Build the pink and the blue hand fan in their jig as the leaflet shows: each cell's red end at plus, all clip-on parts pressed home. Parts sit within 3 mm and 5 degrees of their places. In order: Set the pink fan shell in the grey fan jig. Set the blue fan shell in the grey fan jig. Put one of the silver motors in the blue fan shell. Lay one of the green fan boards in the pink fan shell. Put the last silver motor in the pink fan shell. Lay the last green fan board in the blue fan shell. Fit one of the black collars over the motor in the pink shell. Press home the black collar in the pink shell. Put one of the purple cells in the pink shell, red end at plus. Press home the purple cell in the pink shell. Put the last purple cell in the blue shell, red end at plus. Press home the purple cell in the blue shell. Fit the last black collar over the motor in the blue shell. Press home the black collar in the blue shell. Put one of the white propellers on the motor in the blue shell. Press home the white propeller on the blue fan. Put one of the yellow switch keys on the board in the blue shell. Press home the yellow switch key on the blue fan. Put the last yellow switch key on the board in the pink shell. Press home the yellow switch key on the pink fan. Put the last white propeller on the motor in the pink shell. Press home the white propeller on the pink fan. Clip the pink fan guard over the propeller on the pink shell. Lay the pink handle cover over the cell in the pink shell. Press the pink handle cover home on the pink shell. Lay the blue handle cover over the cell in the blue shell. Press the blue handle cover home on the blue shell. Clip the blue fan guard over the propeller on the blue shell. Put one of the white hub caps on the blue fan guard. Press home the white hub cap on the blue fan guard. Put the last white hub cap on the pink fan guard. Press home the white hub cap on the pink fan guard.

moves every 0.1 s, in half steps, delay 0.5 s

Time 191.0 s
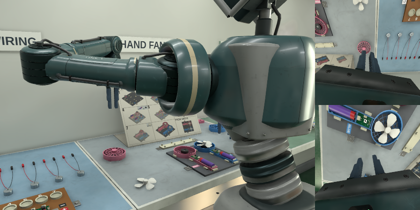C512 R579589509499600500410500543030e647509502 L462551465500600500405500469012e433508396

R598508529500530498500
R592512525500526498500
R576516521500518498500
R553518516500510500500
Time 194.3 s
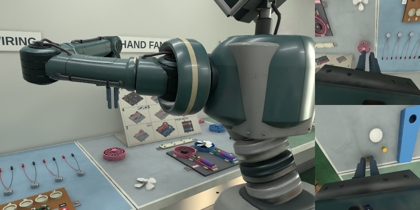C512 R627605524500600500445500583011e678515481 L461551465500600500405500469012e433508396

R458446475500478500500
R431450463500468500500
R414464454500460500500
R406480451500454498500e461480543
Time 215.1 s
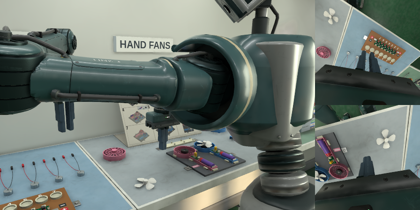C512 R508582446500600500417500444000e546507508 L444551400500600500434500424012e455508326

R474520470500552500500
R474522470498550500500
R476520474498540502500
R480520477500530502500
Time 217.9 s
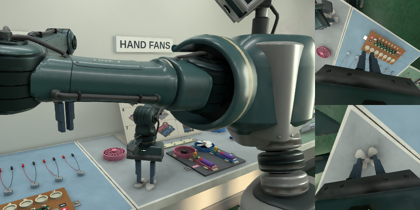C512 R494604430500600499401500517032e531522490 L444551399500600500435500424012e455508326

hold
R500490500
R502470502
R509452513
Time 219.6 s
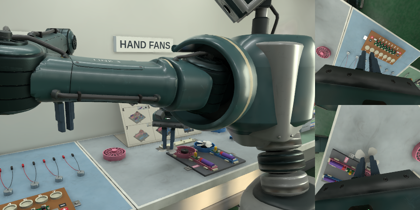C512 R515587461500600499402500518015e556509516 L444551399500600500435500424012e455508326

R527510536
R514510521
R507510512
hold
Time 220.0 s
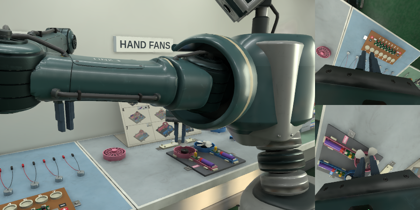C512 R526588479500600499402500519015e577507525 L444551399500600500435500424012e455508326

hold
hold
hold
hold
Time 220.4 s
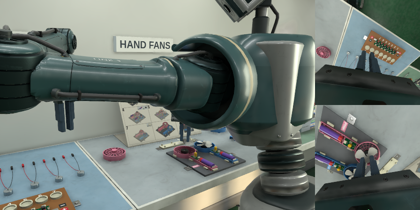C512 R531590485500600499402500519015e588508528 L444551399500600500435500424012e455508326

R500500500
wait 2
R500508500
R500516500
R500524500
R500526500
R500524500
R500518500
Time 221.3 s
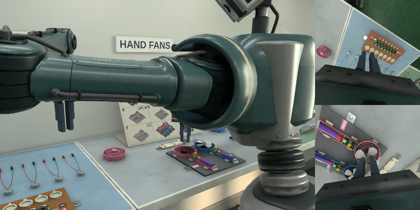C512 R531590486500600499402500519015e588509528 L444551399500600500435500424012e455508326

R500510500
R500506500
hold
hold
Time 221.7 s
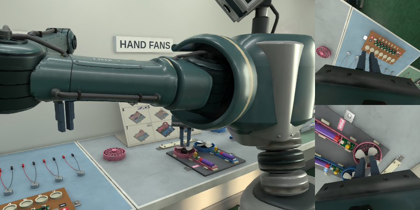C512 R531595486500600499402500519015e587511528 L444551399500600500435500424012e455508326

R500502500500500500510
R500502500500500500509
hold
hold
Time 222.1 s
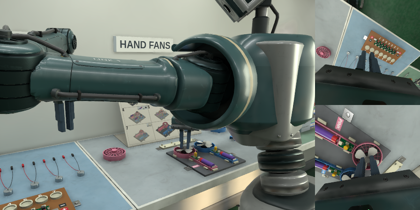C512 R531597486500600499402500519015e587513528 L444551399500600500435500424012e455508326

R502498500
R504488502
R504478502
R502482502
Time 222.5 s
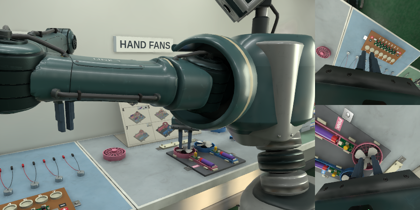C512 R531598486500600499402500519024e587513528 L444551399500600500435500424012e455508326

R502492500
hold
R500500500
R500500500500500500476
hold
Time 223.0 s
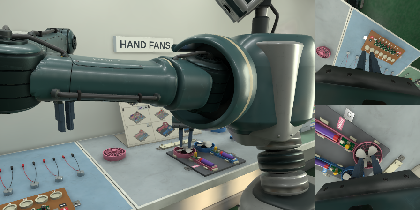C512 R532595486500600499402500519024e588512528 L444551399500600500435500424012e455508326

hold
hold
hold
hold
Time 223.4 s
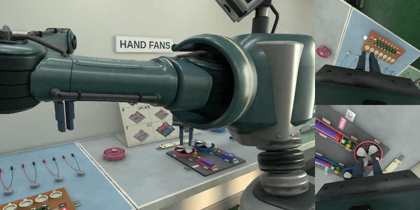C512 R532594486500600499402500519024e588511528 L444551399500600500435500424012e455508326

R500502500
R500508500
R500514500
R500520500e490500499
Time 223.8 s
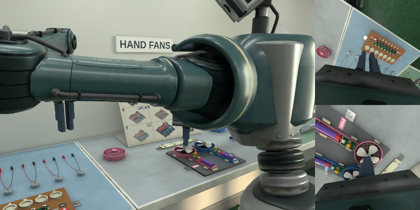C512 R532594486500600499402500519000e588511528 L444551399500600500435500424012e455508326

R500524500e490504499
R500530502
R500534502
hold
hold
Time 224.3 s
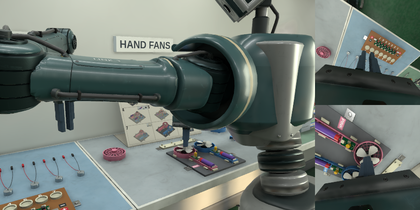C512 R532596486500600499402500519000e588512528 L444551399500600500435500424012e455508326

R502508502
R502488502
R500484500
hold
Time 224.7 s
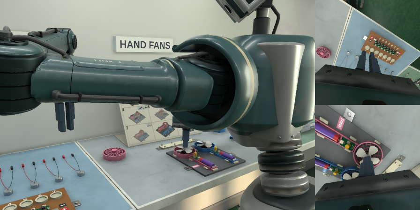C512 R532596486499600500402499519000e587511528 L444551399500600500435500424012e455508326

hold
hold
R492484501500502500536
R478470500500504500500
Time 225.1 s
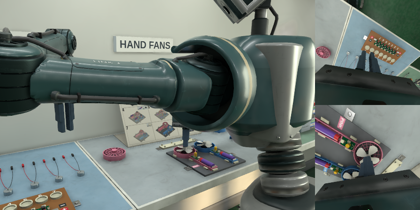C512 R532595486500600499402500519000e588511528 L443551399500600500435500424012e455508326

R450468498500508500500
R425476495500510500500
R407482495500514500500
R401490495500518500500
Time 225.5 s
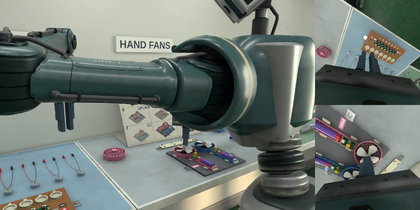C512 R532594486500600499402500519000e588510528 L443551399500600500435500424012e455508326

R399494495500520500500
R401498495500520500500e417502466
R399500495500520500500
R399500495500520502500
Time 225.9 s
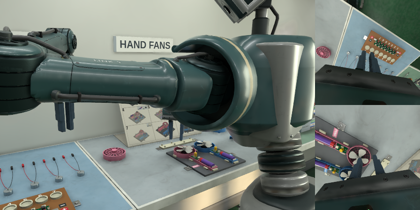C512 R519588485500600500403500525035e580508526 L444551399500600500435500424012e455508326

R399502495500518502500
R402504497500518502500
R404506497500516502500
R412508496500512500500
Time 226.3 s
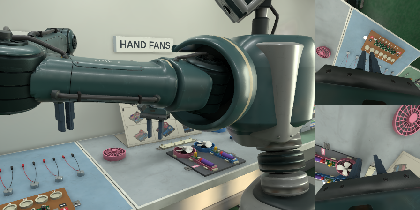C512 R498586484501600500408501539036e562508520 L444551399500600500435500424012e455508326

R428510499500508500500
R446512500500506502500
R466512500
R482512499
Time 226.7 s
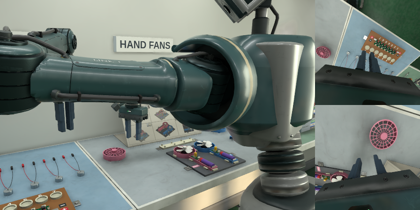C512 R476587483500600500415501552036e546512509 L444551399500600500435500424012e455508326

R492506503
R496504502
hold
hold
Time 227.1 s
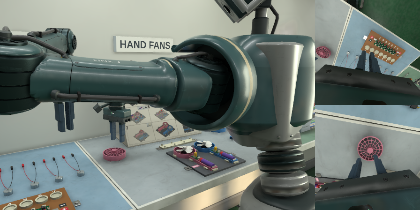C512 R462589482501600499418501557036e534517497 L444551399500600500435500424012e455508326

hold
R498510500
R494522498
R494536496
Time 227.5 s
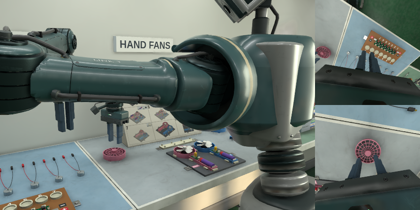C512 R460590482500600499418500557036e533519494 L444551399500600500435500424012e455508326

R496540498
R498534500
R498522500
R500512500
hold
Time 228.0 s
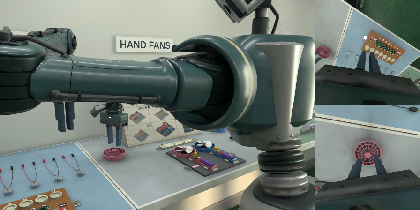C512 R459594481500600499418500557036e532520493 L444551399500600500435500424012e455508326

hold
R500500500
hold
hold
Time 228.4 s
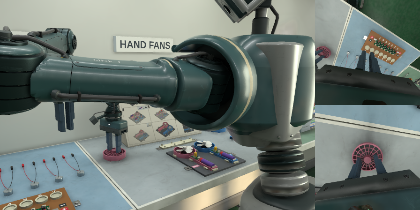C512 R459600481500600499418500557036e531525490 L444551399500600500435500424012e455508326

R500500500500500500481
hold
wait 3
R500500500500500500495
R502490500
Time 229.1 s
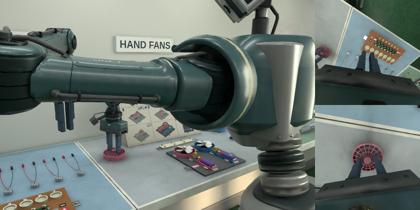C512 R459600481500600500418500557031e531525490 L444551399500600500435500424012e455508326

R504470500500498500500
R520452501500492500500
R548444502500486500500
R575448505500480500500
R595462505500474498500
R605478504500470498500
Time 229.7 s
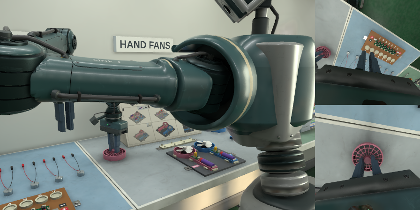C512 R459600481500600500418500557021e531524491 L443551399500600500435500424012e455508326

R609488504500468498500e581470562
R609494504498466498500e578476552
R609498504498466498500
R609502504500466498500
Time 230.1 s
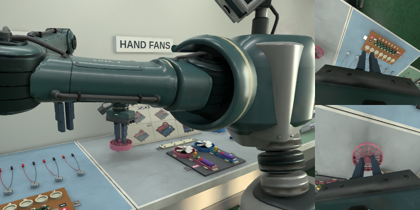C512 R468589482499600500413499549021e539515502 L444551399500600500435500424012e455508326

R609504506500468498500
R605504504500472498500
R601506505500474498500
R588508504500480498500
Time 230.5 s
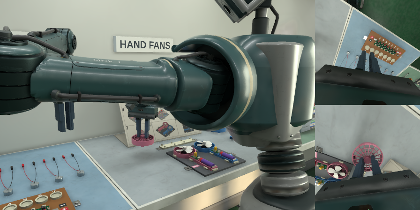C512 R491585483500600500404500527021e556509516 L444551399500600500435500424012e455508326

R568510503500488498500
R548512502500492498500
R528512502
R514510501500500500500
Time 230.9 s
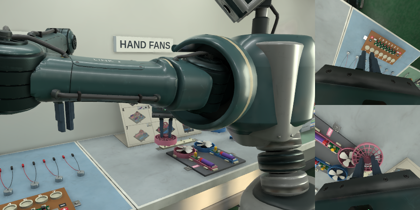C512 R514585485500600499400500504021e574507525 L444551399500600500435500424012e455508326

hold
R502502500
hold
hold
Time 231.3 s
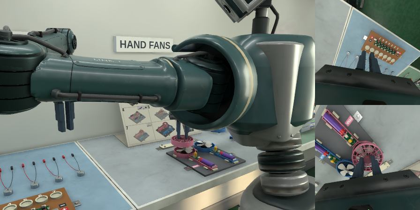C512 R529587486501600499400501493021e587508527 L444551399500600500435500424012e455508326

hold
R500506502e496496498
R500512502
R500518500
R502522500498500500500
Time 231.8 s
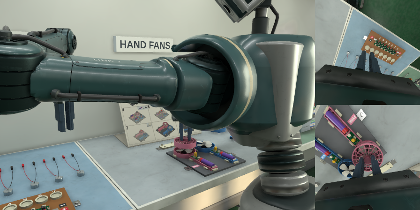C512 R531589486501600499400501493021e589509528 L444551399500600500435500424012e455508326

R500518500
R500512500
R500508500
R500506500
hold
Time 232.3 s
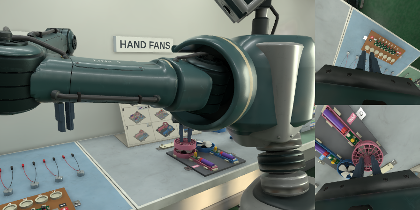C512 R531591486501600499400501493021e588509528 L444551399500600500435500424012e455508326

hold
R500506500
R500512500
R500520500
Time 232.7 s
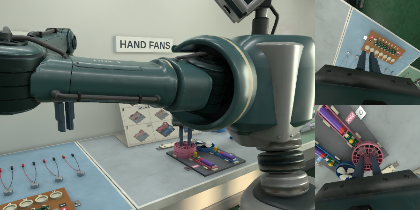C512 R531594486501600498400500493021e588511528 L443551399500600500435500424012e455508326

R500526500
R502530500
R502534500
hold
hold
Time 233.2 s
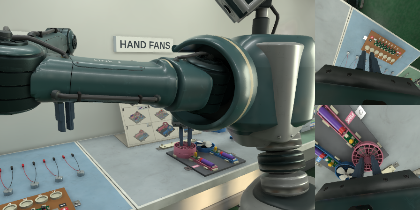C512 R531594486501600498400500493021e588511528 L444551399500600500435500424012e455508326

R502516502
R502502500
R502500500
hold
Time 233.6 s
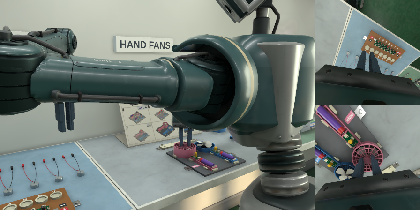C512 R531595486500600499400500493021e588512528 L444551399500600500435500424012e455508326

R500500500500500500500
hold
R500500500500500500510
R502500500500500500508
hold
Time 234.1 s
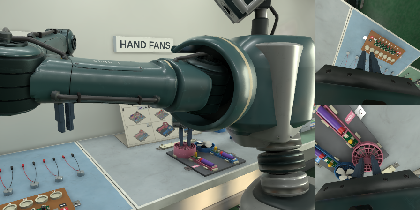C512 R531595486500600498400500493021e588512528 L443551399500600500435500424012e455508326

hold
R500498500
R498484500
R498468502
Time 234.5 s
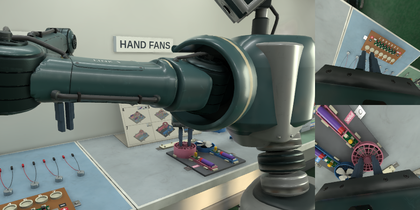C512 R531595486500600499400500493028e588512528 L443551399500600500435500424012e455508326

R498456500
R500450500e508470497
R500458500
R500474500
R500488500
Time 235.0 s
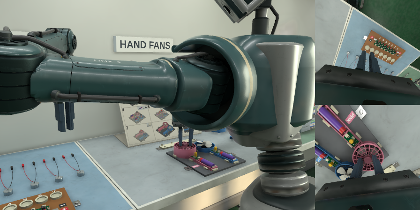C512 R531593486500600498400500493029e588511528 L444551399500600500435500424012e455508326

hold
hold
hold
B499499501
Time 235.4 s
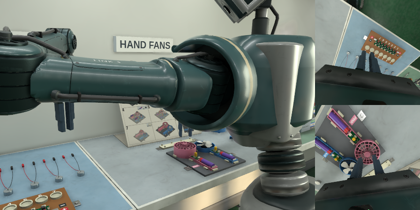C512 R531584486500600499400500493029e590506528 L444551399500600500435500424012e455508326

B497495504
B494490507
B491484511
B489479514
B487474517
B484471520
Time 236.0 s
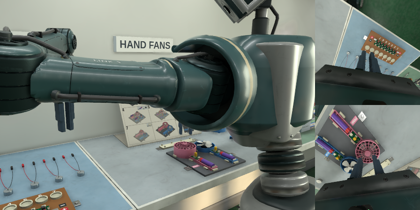C512 R531582486500600499400500493029e591505528 L444551399500600500435500424012e455508326

B482468522
B481465524
B481463524
B480463525
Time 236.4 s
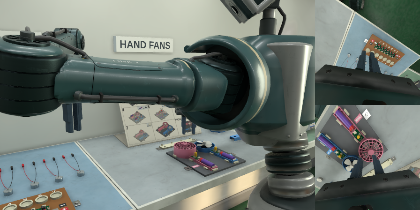C512 R535582487500600499400500490029e593505531 L450551398500600500437500422012e464508325

B480463526
B481464525
B482465523
B483468521
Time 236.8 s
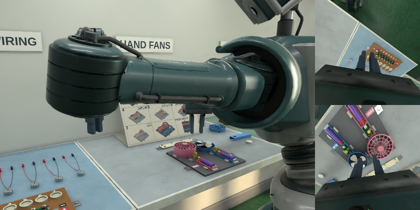C512 R544582490501600499401500484029e599505538 L465551396500600500442500418012e484508324

B484472520
B486476517
B489480514
B492485510
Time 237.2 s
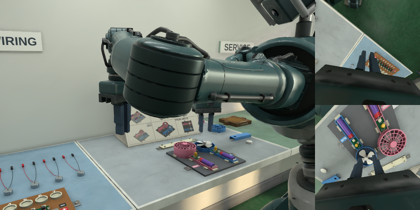C512 R554582495501600499403500476029e606505546 L483551395500600500449500414012e506508325

B495490507
B497495503
hold
hold
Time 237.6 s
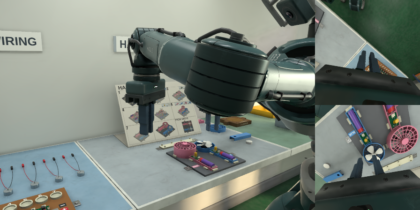C512 R562582499501600499404500470029e610505553 L497551395500600500454500411012e524508326

R505502518500512500517
R511502537500526500500
R516504555500542500500
R519504565500552500500
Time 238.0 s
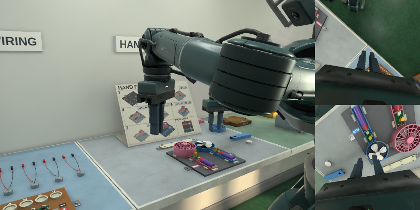C512 R565582501501600499405500468029e612505556 L502551395500600500456500410012e531508327

R519504567500560500500
R519504563500562500500
R516504559502564500500e548504504
R516504555502564500500e544502503
